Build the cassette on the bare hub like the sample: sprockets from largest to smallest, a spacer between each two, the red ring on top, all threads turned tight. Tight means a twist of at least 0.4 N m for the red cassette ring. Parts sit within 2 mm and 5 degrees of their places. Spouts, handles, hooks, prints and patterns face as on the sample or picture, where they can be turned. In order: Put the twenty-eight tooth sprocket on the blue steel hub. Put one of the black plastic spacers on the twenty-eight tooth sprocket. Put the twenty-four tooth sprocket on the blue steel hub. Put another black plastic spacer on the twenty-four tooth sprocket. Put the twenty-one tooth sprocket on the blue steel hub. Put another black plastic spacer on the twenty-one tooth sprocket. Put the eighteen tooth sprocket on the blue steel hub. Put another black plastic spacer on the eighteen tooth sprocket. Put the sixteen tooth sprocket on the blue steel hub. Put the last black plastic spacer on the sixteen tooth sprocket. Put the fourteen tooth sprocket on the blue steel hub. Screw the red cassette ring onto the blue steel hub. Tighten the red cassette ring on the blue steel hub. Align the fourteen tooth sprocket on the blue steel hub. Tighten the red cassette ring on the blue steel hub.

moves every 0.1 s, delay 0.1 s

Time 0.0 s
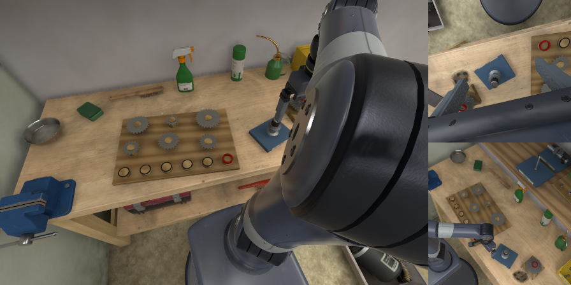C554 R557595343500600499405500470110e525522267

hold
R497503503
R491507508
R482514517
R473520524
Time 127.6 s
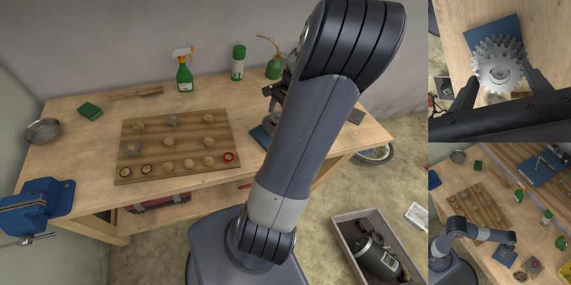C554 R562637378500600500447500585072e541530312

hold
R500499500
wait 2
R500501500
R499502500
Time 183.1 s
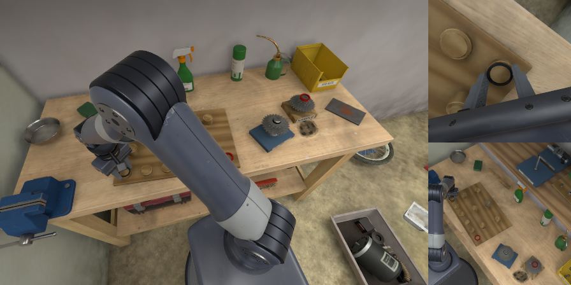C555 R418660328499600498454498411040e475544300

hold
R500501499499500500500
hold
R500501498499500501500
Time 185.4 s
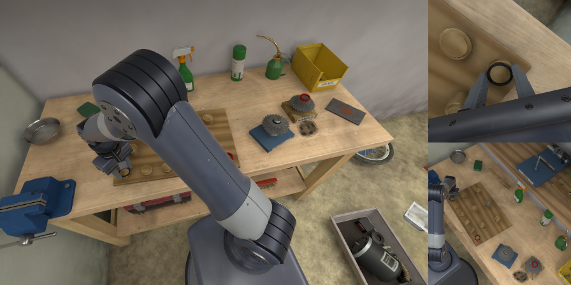C555 R418660328497600495455494411040e475544301

hold
hold
R500500499498500501500
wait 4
R500499498
R500498498
hold
hold
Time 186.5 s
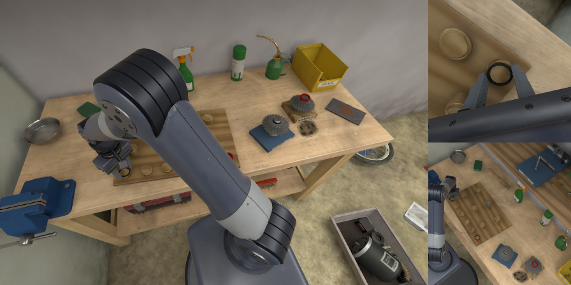C555 R418659328497600494455493411040e475544301

hold
R500489499500501501500
R501479500500502500500
R507472501500503500500
R515472504500504500500
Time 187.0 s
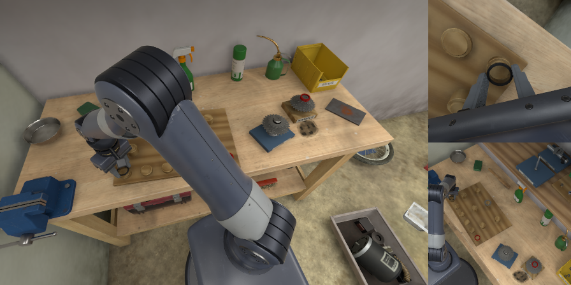C555 R419654328497600494453493412040e479541299

R530479509500505500500
R543489514500506499500
R552494517500507499500
R554494518500508499500
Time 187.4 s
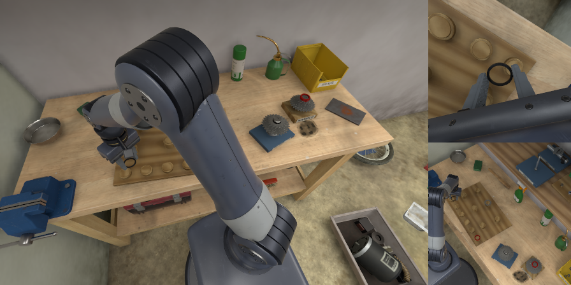C555 R433646333496600494446493416040e491534299

R554494518501508499500
R554494518501509499500
R555494518501510499500
R555494518501510499500
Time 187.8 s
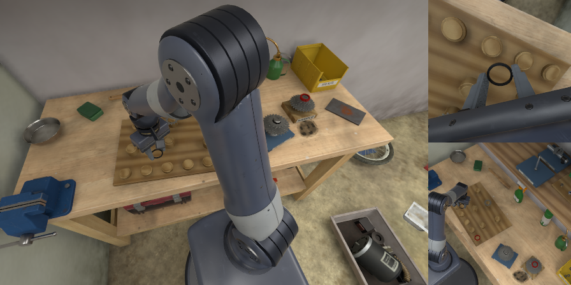C555 R455644340496600495435493424040e504529298

R555494518501510498500
R555495518501511498500
R554495518501511498500
R555494518501511499500
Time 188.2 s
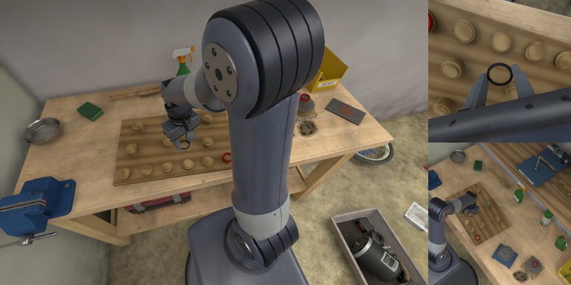C555 R478642348497600497424495435040e514526296

R556494518501511499500
R555494518501511498500
R555494519501510498500
R555494519501510498500
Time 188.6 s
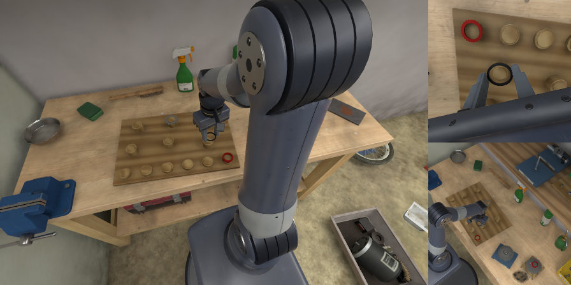C555 R501639356497600498415497448040e521525296

R556494519501510499500
R555494518500510499500
R555494519500509498500
R554495518501508498500
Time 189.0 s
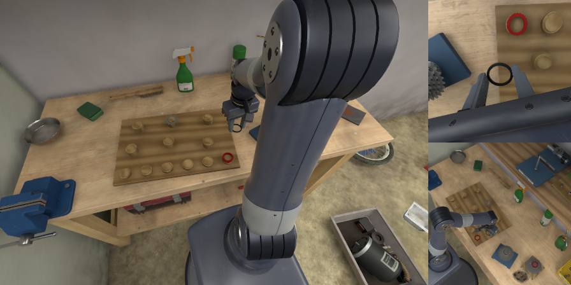C554 R527636366498600499407497462040e529525301

R554495518501507499500
R554495518501507499500
R552497518500506499500
R548500516500505499500
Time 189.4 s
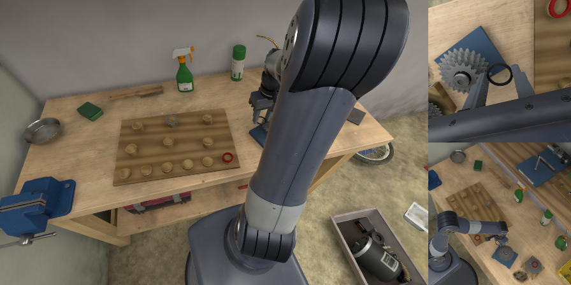C554 R550634374499600500404499473040e536528307

R532507511
R517511505
R507508502
hold
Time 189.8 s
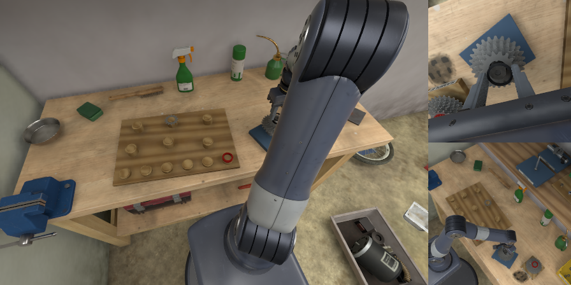C554 R562637378499600500403499476040e541530312

hold
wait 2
R499500499
R498500499
hold
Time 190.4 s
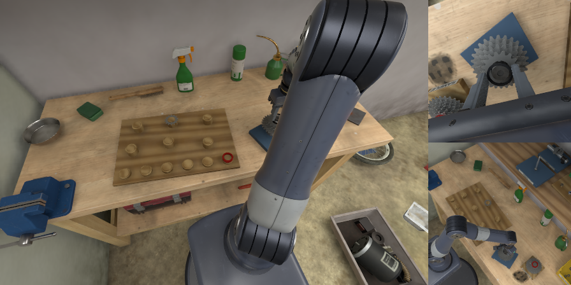C554 R562637378499600500403499476040e540530312

hold
R500500500
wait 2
R500501499
R501502500
R501503500
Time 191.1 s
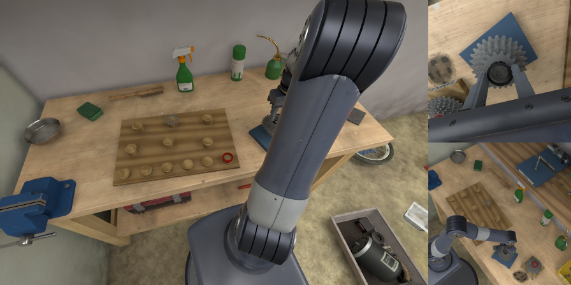C554 R562638378499600500403499476040e541530312

R501504500
R500505499
R500505499
R500504499
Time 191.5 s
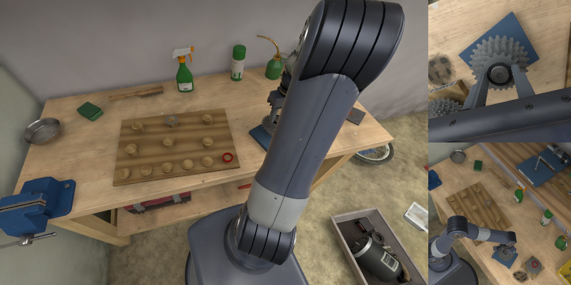C554 R562640378499600500403499476040e541531313

R500504500
R500504500
R500504499
R500503499
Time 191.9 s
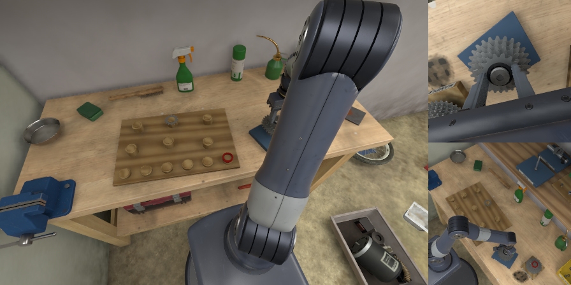C554 R562641378499600500403499476040e541531314

R500500499
hold
hold
hold
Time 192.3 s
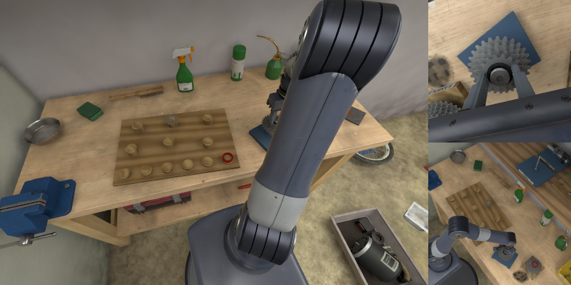C554 R562641378500600500403500476040e541531314

hold
hold
R500500499500500500510
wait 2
R500499500
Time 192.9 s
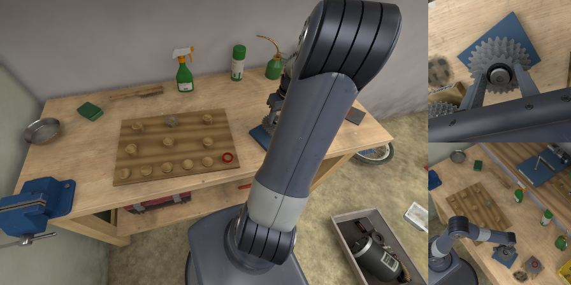C554 R562642378500600500403500476050e541531314

hold
R500494500
R500486499500500500520
R495481500500499500500
R488480501
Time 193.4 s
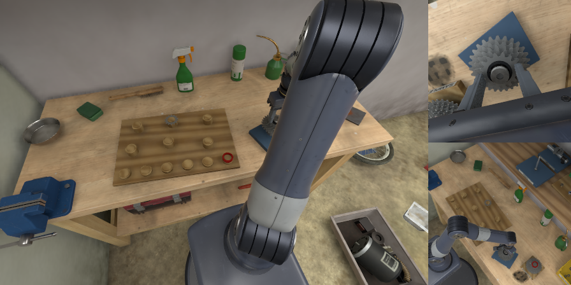C554 R562638378500600500403499475057e540530312

R476487503500498500500
R463497504500497500500
R454504505500497500500
R450506506500496500500
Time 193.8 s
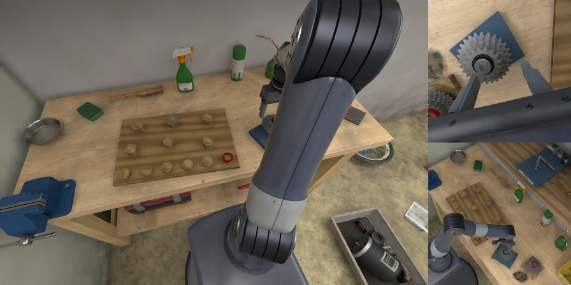C554 R549634380500600500404500472070e535529311

R448507507500495500500
R448507507500495501500
R448507506500495501500
R449507506500495501500
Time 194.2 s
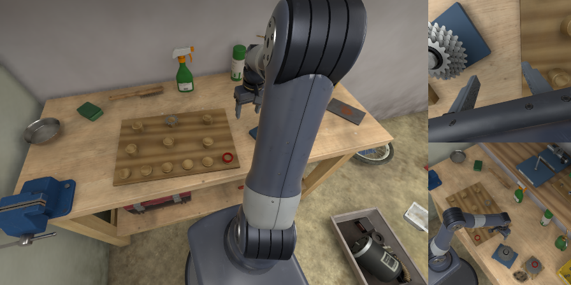C554 R527637383500600500406500466070e527530314

R448507506501495500500
R449506507501495500500
R449506506500495501500
R449506506500495501500
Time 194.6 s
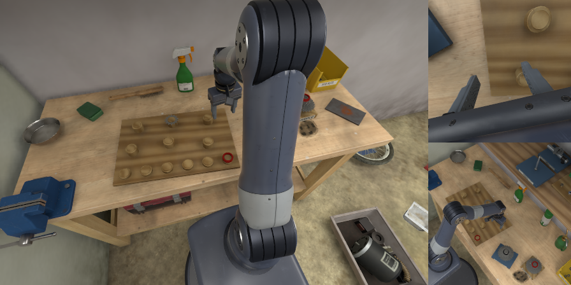C554 R505640386501600500409501458070e518533319

R449507506500496501500
R449507506500496501500
R448506506500496501500
R448506506500496500500
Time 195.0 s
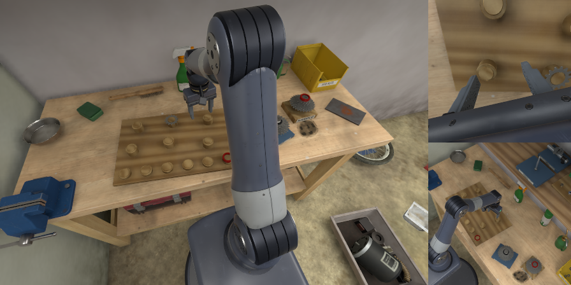C555 R480644386500600500412500452070e506539321

R451507506500496500500
R453508506500497501500
R463509505
R477511502
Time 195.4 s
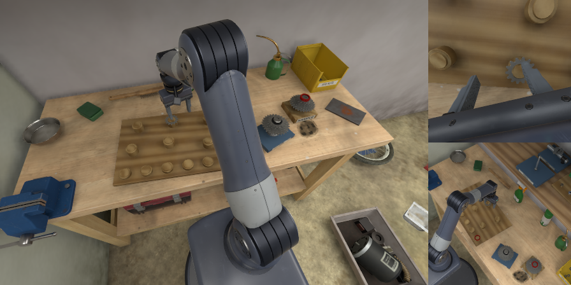C555 R459648388500600500415500448070e495547326

R489508501
R497503500
R501500499501499500500
hold
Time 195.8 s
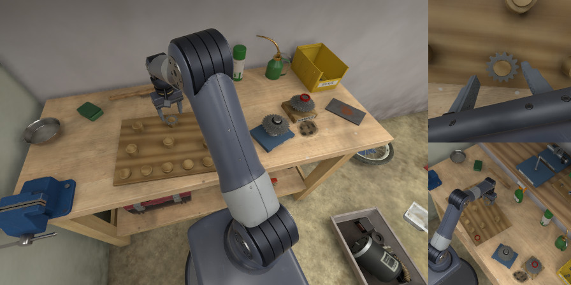C555 R454651389500600500415500448070e493549327

hold
R500502500
R499508499
R498512498
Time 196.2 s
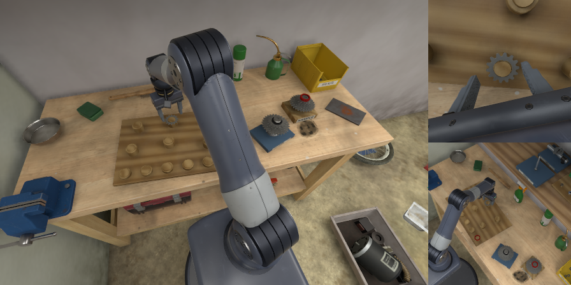C555 R454652389500600500415500447070e492549327

R497513498
R498509499
R500504499
hold
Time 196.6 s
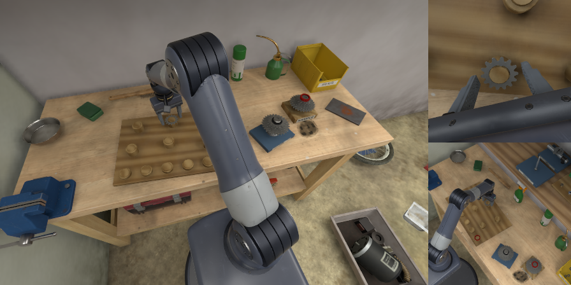C555 R453657388500600500415501447070e491551328

R501499499500500501478
hold
hold
hold
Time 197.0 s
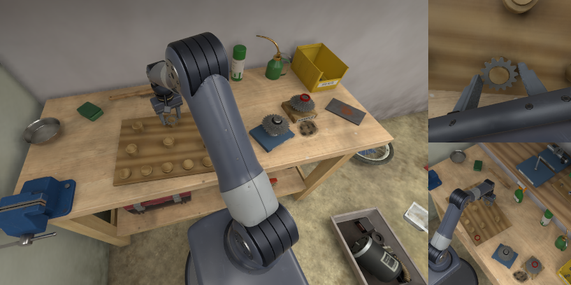C555 R453657388500600500415500447058e491551328

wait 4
R501499499
hold
hold
R502498499500500499500
hold
hold
hold
R502498499501500499500
hold
R502497499501500498500
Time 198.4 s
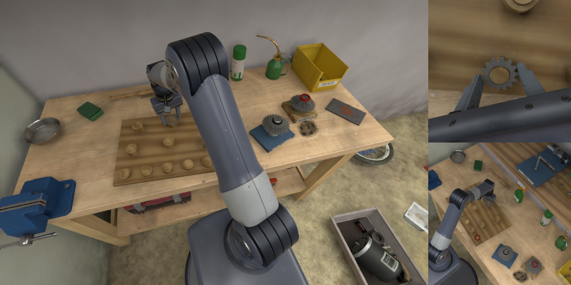C555 R453657388500600501415501447057e491551328

hold
hold
R501497499501500498500
hold
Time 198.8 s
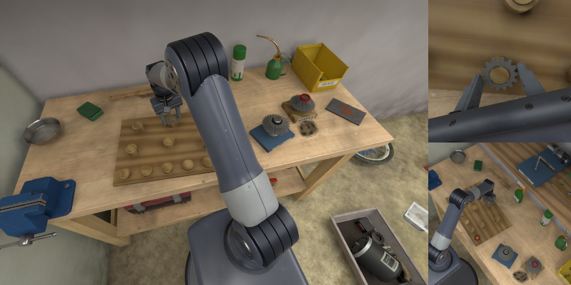C555 R453657388501600501415502447057e491551328

hold
R501498500501500498500
hold
R501497500501500498500
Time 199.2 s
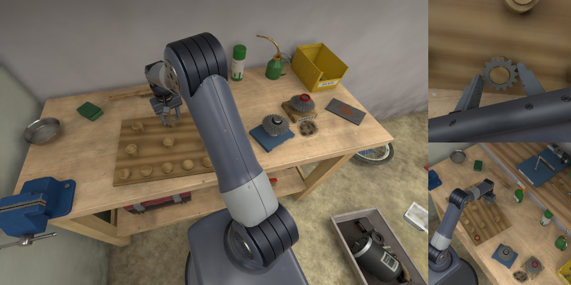C555 R453657388502600501415503447057e491551328

hold
hold
R501497499502500498500
hold
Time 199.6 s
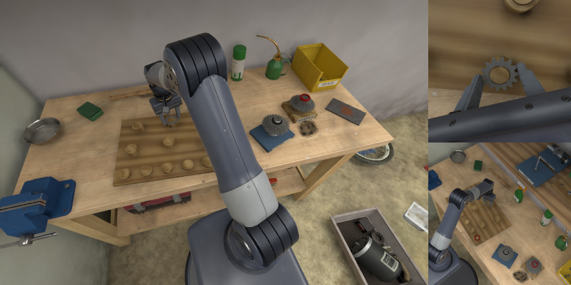C555 R453657388503600502415504447057e490551328

hold
R502498499501500498500
hold
R502498499501500498500
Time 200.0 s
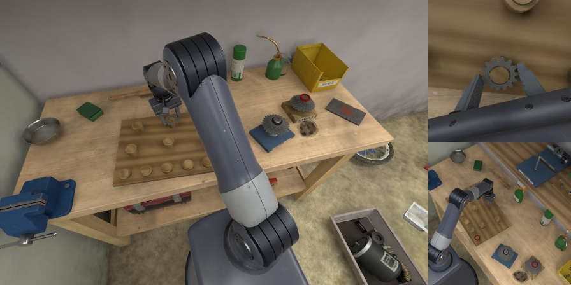C555 R453657388504600503415505447057e490551327

hold
R502497500501500498500
hold
R501497500501500498500
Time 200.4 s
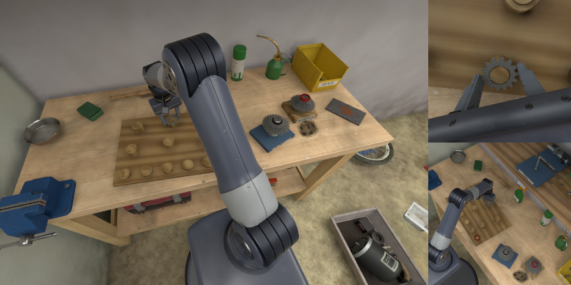C555 R453656388505600503415506447057e490551327

R501497499502500498500
R501497499502500498500
hold
R501498499501500498500
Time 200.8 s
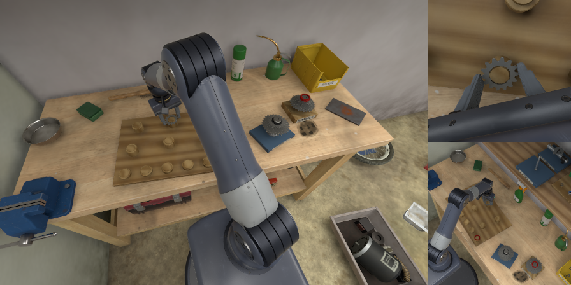C555 R453656388506600504415507447057e490551327

R501498499501500497500
hold
hold
R502499500500500500500
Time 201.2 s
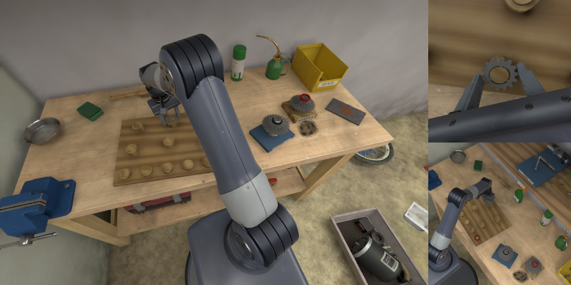C555 R453656388509599505416510447057e489551327

hold
R502499500501500499500
hold
hold
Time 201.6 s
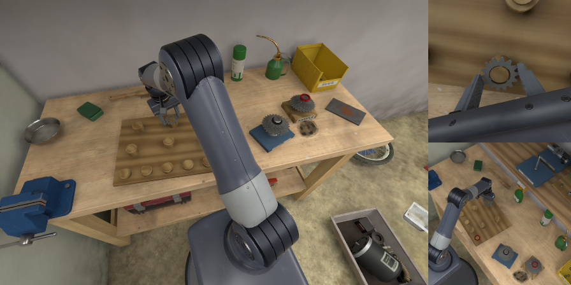C555 R453656388510599506416511447057e489551327

hold
R501500499501500499500
hold
hold
R501499499500500499500
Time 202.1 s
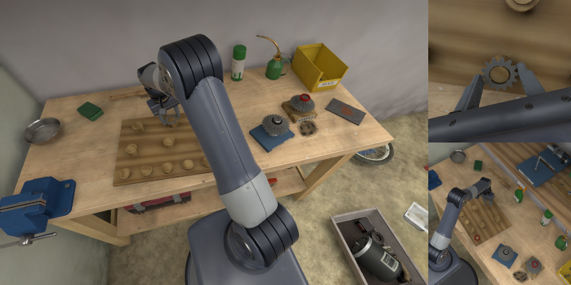C555 R453656388510599507416512447057e488551326

hold
hold
R502498499
R502497499
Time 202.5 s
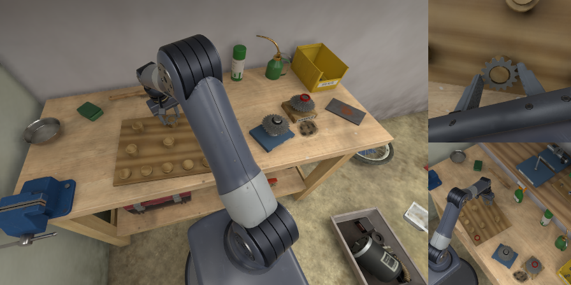C555 R453656388511599507416513447057e488551326

R501497500
hold
hold
R501499499
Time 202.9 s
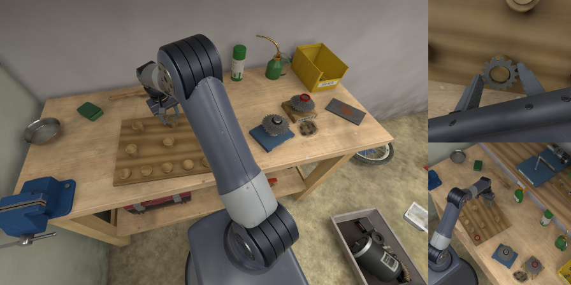C555 R453655388511599507416513447057e488551326

R501498499
R502490499
R504483499
R513479498
R524480496500501501500
